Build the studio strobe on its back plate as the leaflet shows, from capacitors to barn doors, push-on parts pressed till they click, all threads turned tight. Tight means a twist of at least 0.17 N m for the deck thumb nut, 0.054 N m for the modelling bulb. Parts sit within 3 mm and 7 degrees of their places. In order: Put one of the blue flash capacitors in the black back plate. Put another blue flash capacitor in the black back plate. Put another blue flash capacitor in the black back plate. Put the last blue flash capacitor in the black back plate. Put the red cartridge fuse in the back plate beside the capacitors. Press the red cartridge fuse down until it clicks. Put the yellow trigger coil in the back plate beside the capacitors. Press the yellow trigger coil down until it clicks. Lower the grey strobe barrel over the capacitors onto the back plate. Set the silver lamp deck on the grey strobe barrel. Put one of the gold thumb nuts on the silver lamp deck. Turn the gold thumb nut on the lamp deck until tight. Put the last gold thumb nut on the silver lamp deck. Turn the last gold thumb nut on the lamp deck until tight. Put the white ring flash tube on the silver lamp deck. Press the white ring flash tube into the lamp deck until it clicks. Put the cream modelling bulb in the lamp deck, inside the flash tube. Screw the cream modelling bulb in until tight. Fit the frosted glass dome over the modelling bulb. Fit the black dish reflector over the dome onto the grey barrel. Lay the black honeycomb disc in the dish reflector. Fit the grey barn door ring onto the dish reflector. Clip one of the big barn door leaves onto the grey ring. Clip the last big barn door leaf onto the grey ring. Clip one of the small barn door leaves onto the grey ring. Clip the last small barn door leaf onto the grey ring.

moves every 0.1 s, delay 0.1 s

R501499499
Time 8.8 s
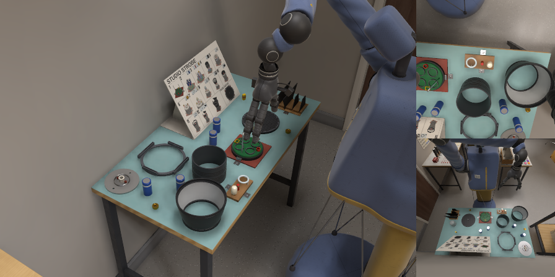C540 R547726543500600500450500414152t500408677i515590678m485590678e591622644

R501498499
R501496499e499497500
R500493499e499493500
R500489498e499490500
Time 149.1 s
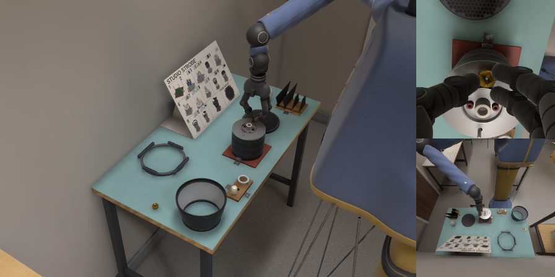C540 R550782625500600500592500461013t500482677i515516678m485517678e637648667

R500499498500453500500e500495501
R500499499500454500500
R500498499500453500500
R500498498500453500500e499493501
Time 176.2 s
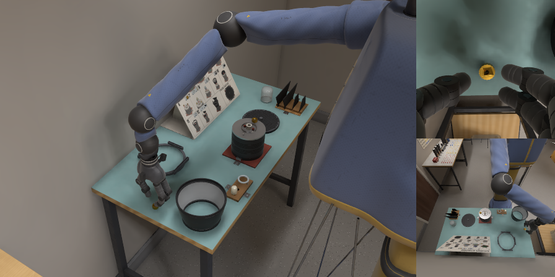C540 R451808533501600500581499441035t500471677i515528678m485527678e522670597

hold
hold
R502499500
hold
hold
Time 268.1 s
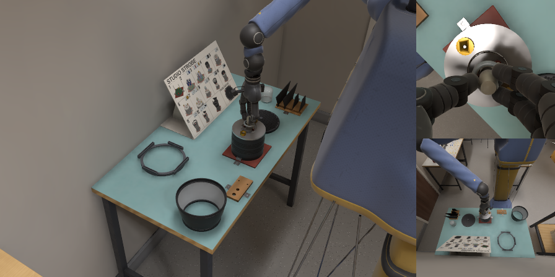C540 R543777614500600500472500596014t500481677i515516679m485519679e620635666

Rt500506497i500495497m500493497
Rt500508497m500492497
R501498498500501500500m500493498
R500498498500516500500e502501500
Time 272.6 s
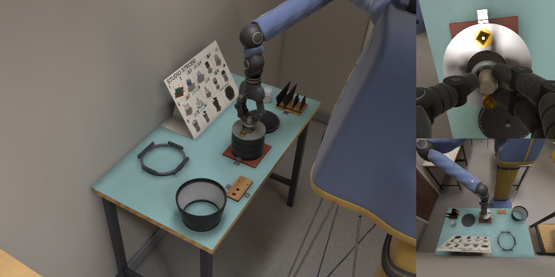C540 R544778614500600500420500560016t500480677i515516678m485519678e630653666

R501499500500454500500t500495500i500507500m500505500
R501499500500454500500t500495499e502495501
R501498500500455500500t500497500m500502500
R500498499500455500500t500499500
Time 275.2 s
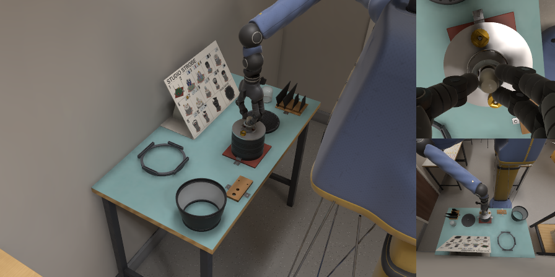C540 R543777615500600500567500426016t500481677i515520678m485519679e626644667

Rt500502499i500497499m500498499
R500499499t500505497i500494498m500495497
R500499499500501500500t500506497i500492498m500492497
R500499499500516500500
R501498499501535500500t500507498i500493498e503503500
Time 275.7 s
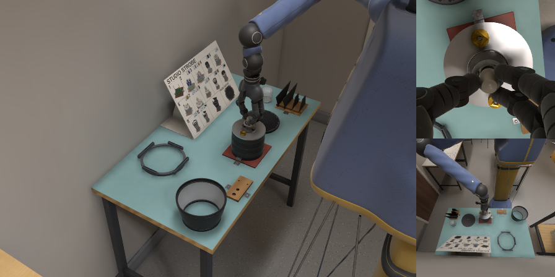C540 R543778615500600500564500423013t500483676i515519678m485517678e626644667

R501498500501545500500t500508497
R501499500500546500500i500492497m500493497
R502499499500547500500t500509496m500492497e506504500
R502499498500547500500i500491497
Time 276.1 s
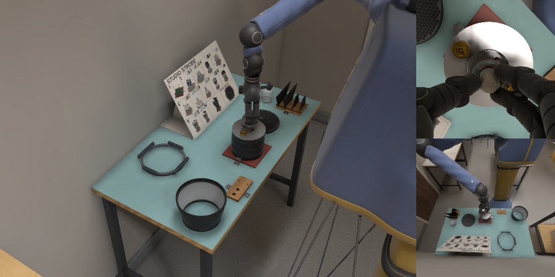C540 R543778615500600500501500400012t500483676i515519678m485517678e627647666

R501499498500544500500
R501498498500539500500m500493498
R501498498500533500500e501502499
R501498498501531500500
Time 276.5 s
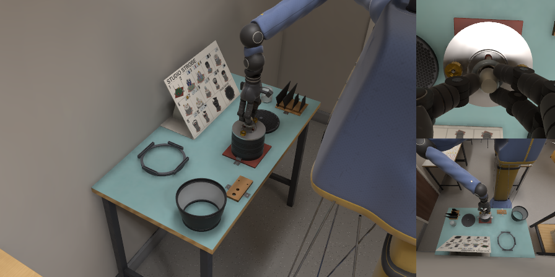C540 R544778615500600500446500416012t500483676i515518678m485516678e629649666

R500498498501531500500
R500498498500531500500
R501498498500531500500
R501498497500531500500e503501500
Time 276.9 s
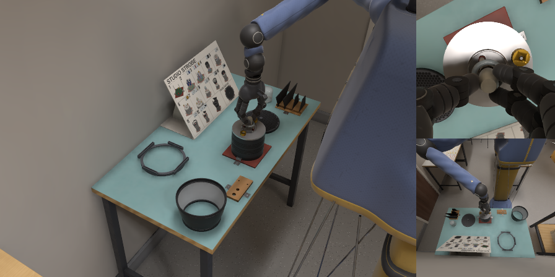C540 R544778615500600500411500455012t500482676i515517678m485515678e629650666

R500498497500527500500
R500498498500515500500
Ri500495498
hold
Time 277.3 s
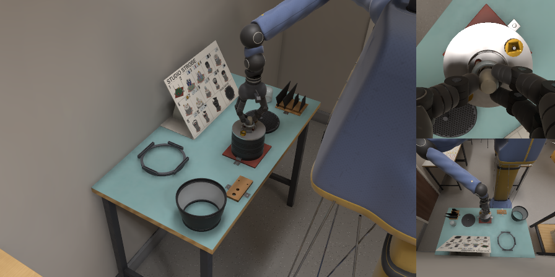C540 R544778614500600500401500485012t500482676i515516678m485517678e630651666

hold
Rt500507498i500497499m500495499
R499497499t500502500i500499500m500499500
R499496499t500499500i500501500m500501500
R500494499t500498500i500502500m500502500
R501484500t500497499i500504499m500504499
R502475504500499500500t500495499i500505499m500506499
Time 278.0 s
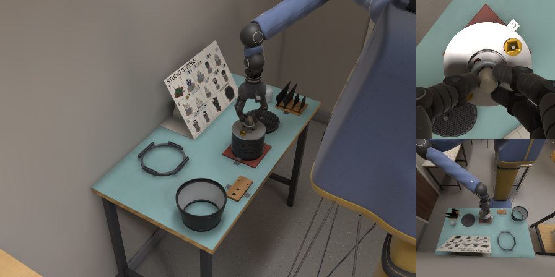C540 R544777615500600500401500485016t500480677i515518678m485518679e630650666

R507478520500494500500t500487500i500514500m500514500
R512488537500490500500t500480500i500521500m500520500
R516502547500488500500t500475500i500526500m500525500e532493500
R517512551500486500500i500519500e529496499
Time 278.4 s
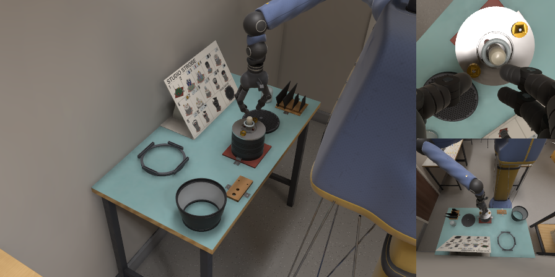C540 R547769624500600500403500477039t500468677i515530678m485530678e639646667

R517515552500485500500e527500498
R517515552501486500500e524500498
R517516552501486500500e520502498
R517516552501486500500e516503498
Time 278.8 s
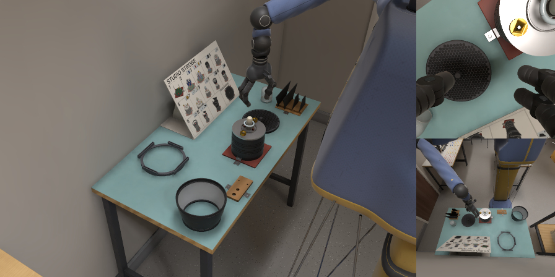C540 R554776648500600499410500456075t500450676i515548678m485548678e650644667

R517515552501486501500e514502498
R517515552501486501500e508500499
R517515552501486500500
R517514552501486500500
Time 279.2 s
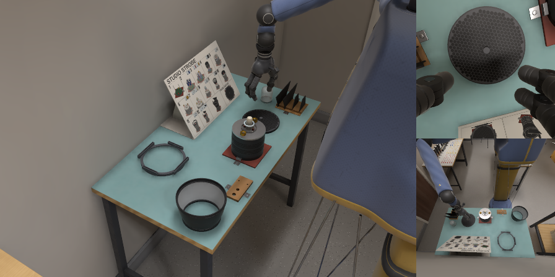C540 R561784672500600499422500437076t500450676i515548678m485548678e656644666

R517515552502486501500
R517515552502486501500
R515513546501488500500e488503501
R513511539501490500500e487505501
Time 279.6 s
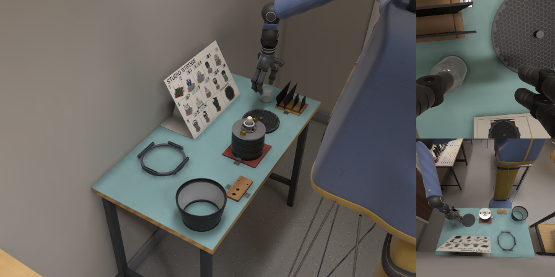C540 R568791696500600499437499422076t500450676i515548678m485548678e656646666

R508507529502492500500e488506501
R506504518502495500500
R503500508
R502499500501499500500
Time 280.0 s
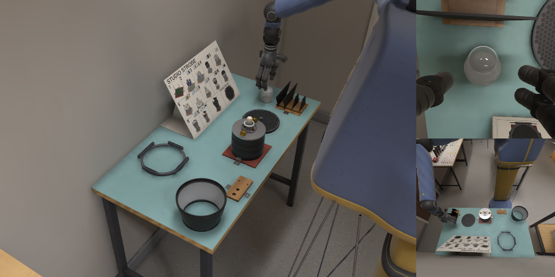C540 R572796710500600500448500415076t500450676i515548678m485548678e653647666

hold
hold
R502507498
R504516497
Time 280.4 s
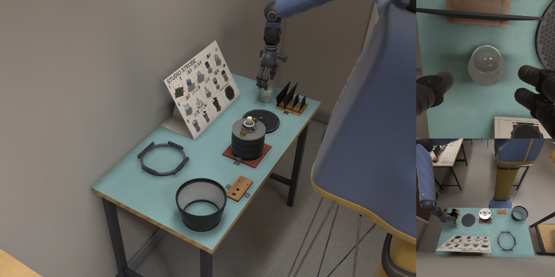C540 R573796711500600500448500414076t500450676i515548678m485548678e653647666

R503520497
R501521498
R500518498
R500512499
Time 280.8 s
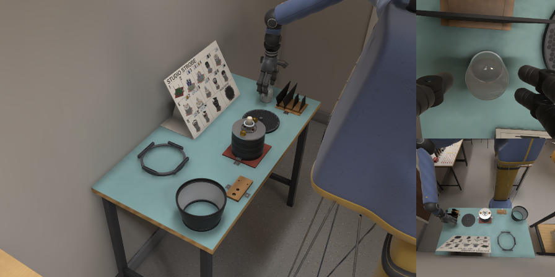C540 R574805710501600500448500414076t500450676i515548678m485548678e650652666

hold
R500499498
hold
hold
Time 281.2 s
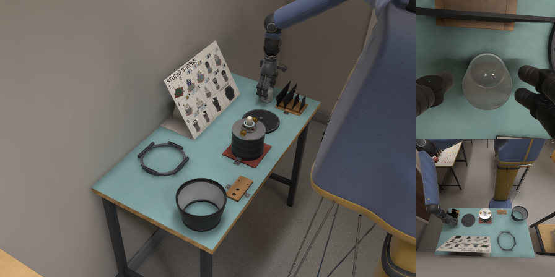C540 R574809710500600500448500414076t500450676i515548678m485548678e649654666

Rt500504500i500496500m500496500
Rt500505500i500495500m500495500
Rt500505500
Rt500505500i500495500m500495500
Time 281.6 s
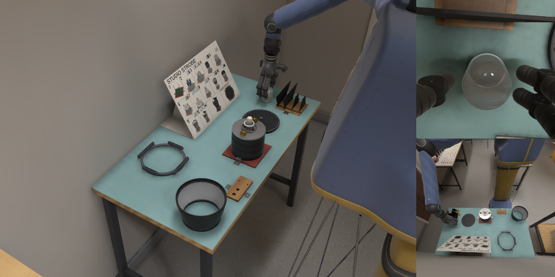C540 R573809710500600500448500414069t500453676i515545678m485545678e649654666

Rt500505500i500495500m500495500
Rt500505500i500495500m500495500
Rt500505500i500495500m500495500
Rt500505500i500495500m500495500
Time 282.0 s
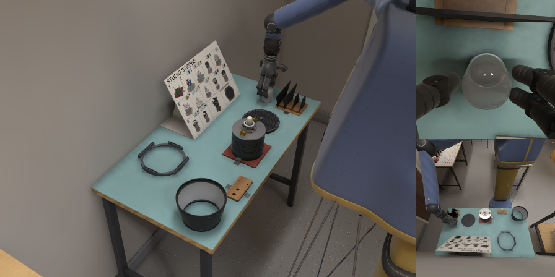C540 R574809710500600500448500414059t500459677i515540678m485540678e649654666

Rt500505500i500495500m500495500
Rt500505500i500495500m500495500
Rt500501500i500499500m500499500
Rt500509498i500494499m500494499
Rt500519495i500487497m500487497
Rt500526492i500481495m500481495
Rt500524492m500481495
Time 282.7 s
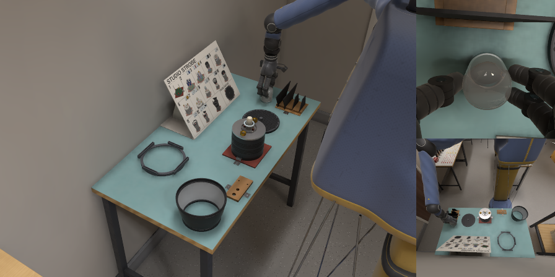C540 R574809710500600500448500414050t500464676i515536678m485536678e649654666

Rt500524493i500479495m500479495
hold
Rt500524493
hold
R500496498
R498487491
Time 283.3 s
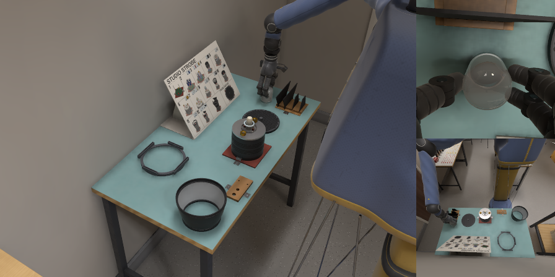C540 R574809710500600500448500414048t500465676i515535678m485535678e649654666

R495477482
R491470468e509487501
R486469456e507487501
R484467449499500500500e508489500
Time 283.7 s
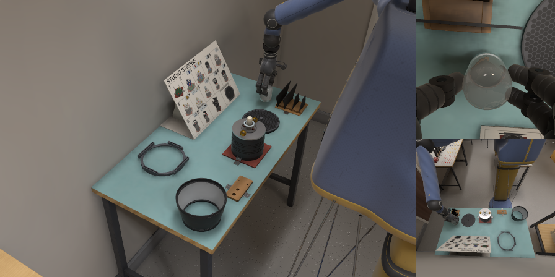C540 R570799700500600501448501414048t500465676i515535678m485535678e653649666

R483468448e505493500
R483469448e499492501
R483469448
R483468448
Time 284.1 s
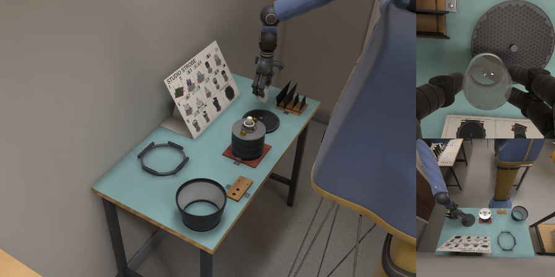C540 R563785677500600501448501414048t500465676i515535678m485535678e657644666

R483469448
R483469447498500499500
R483468447e483494502
R483468448e482490503
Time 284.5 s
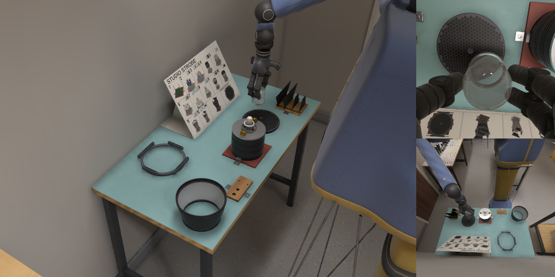C540 R557773657500600500448500414048t500465676i515535678m485535678e655642666

R482468447
R484469447
R483469448
R483478447e463489501
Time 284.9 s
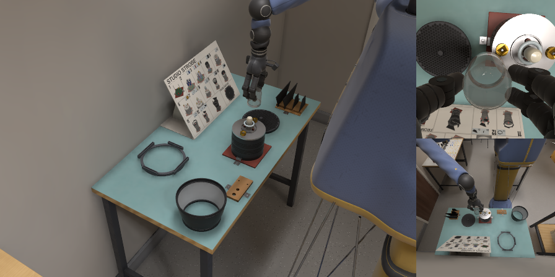C540 R549758632500600500448500414048t500465676i515535678m485535678e646638667

R483489450e460484501
R489512467
R497534487
R500534497
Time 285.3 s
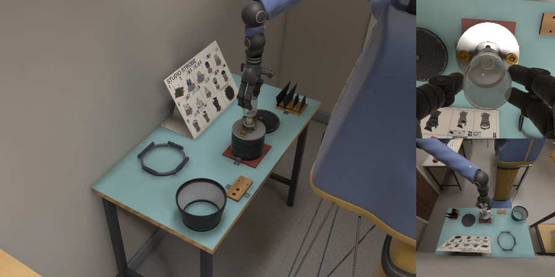C540 R543757616500600500448500414048t500465676i515535678m485535678e630634667

R502522499e499511499
R502510499e502504500
hold
hold
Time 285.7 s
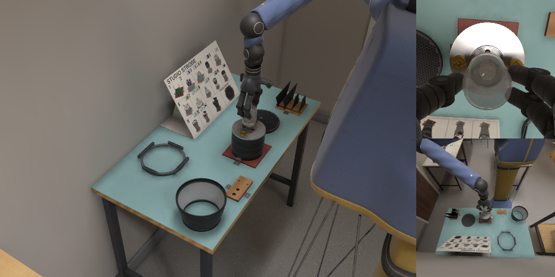C540 R543768615501600499448500414048t500465676i515535678m485535678e628639667

hold
R500499499
R500501499
R501503499
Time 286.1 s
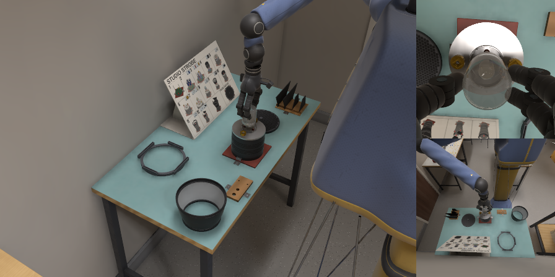C540 R543768615500600499448499414048t500465676i515535678m485535678e628640667

R501504498
R500503498
R500503498
R500504498
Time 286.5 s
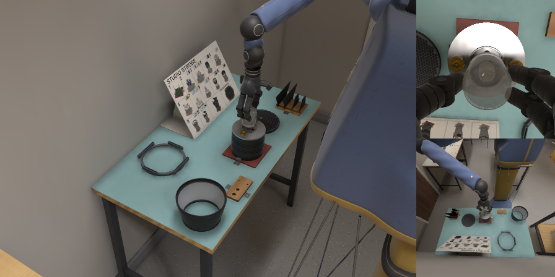C540 R543770615500600499448499414048t500465676i515535678m485535678e628641667

R501504498
R501503498
R500503499
R500503499
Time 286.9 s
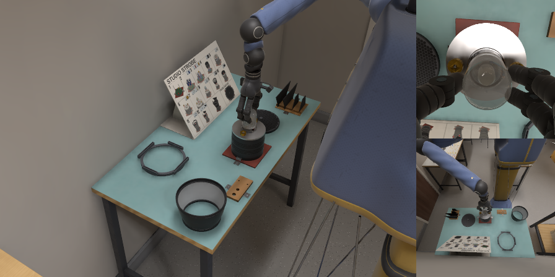C540 R543773615500600499448499414048t500465676i515535678m485535678e627642667

R500503498
R501503498
R501503498
R501504498
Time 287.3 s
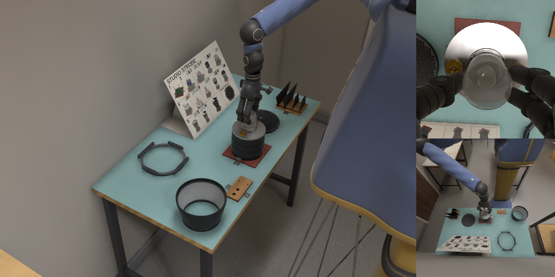C540 R543775615500600499448499414048t500465676i515535678m485535678e627643667

R500504498
R500498499
hold
hold
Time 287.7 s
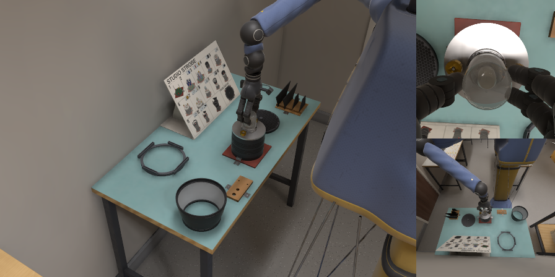C540 R544775615500600499448499414048t500465676i515535678m485535678e627644667

hold
hold
hold
R501499498
R502499498
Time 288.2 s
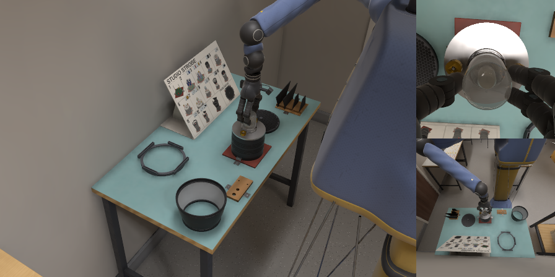C540 R543775615500600499448499414048t500465676i515535678m485535678e627644667

R502499498
hold
R500499498
hold
R500499499
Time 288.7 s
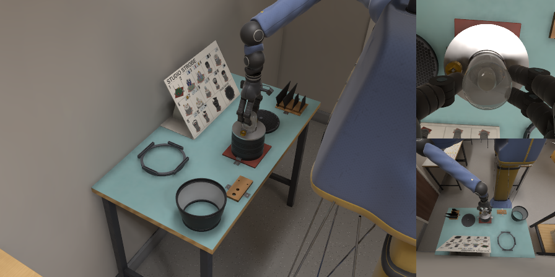C540 R544775615500600499448499414048t500465676i515535678m485535678e627644667

R500499499
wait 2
R500500498
R500502498
R500503499
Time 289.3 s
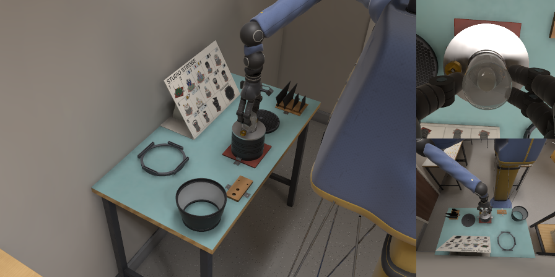C540 R544776615500600499448499414048t500465676i515535678m485535678e627644667

hold
R501498498
hold
R500499499
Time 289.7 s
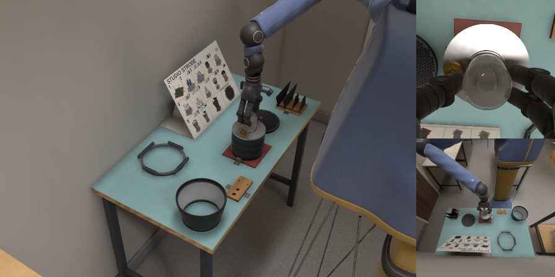C540 R544776615500600499448499414048t500465676i515535678m485535678e627645667

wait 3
R500501499
R500503499
R500505498
R501506499
R501506499
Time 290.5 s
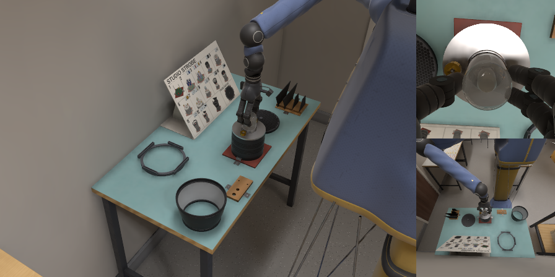C540 R544777615500600499448499414048t500465676i515535678m485535678e627645667

hold
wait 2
R501502498t500513497i500490498m500490498
R501498498t500499500i500499500m500499500
R500497498t500499500i500501500m500501500
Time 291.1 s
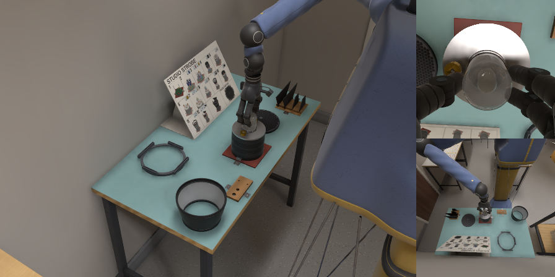C540 R544777615500600499448499414048t500464676i515535678m485535678e627645667

R500494498t500498500i500503500m500503500
R501483499t500497500i500504500m500504500
R501471498t500493500i500508500m500508500
R499458494t500484500i500515500m500515500e506479502
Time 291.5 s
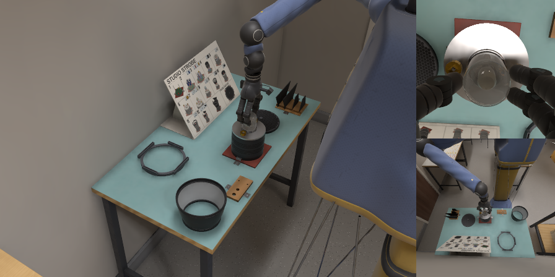C540 R544774615500600499448499414054t500461677i515538678m485538678e628644667

R494452488t500478500i500521500m500522500
R484470472t500474500i500526500m500526500
R476496457t500471500i500528500m500528500
R472511450t500472500i500523500m500525500e442510491
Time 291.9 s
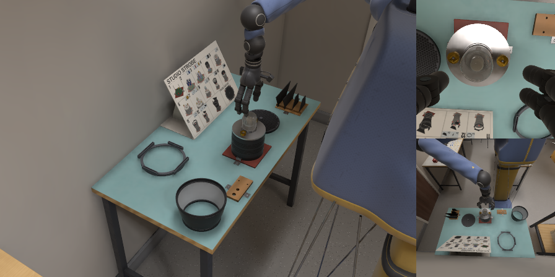C540 R541757609499600499448499414096t500440677i515558679m485559678e624636667

R472516449500500500500t500477500i500518501m500519501e442511488
R474517449i500513500m500512500
R476516450i500510499m500508499
R475516450
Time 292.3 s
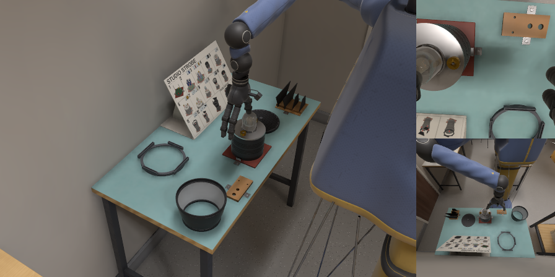C540 R528764587500600500448500414152t500409677i515585679m485586679e597642661

R474518450e447518476
R473518450
R473517450501500501500
R474517450
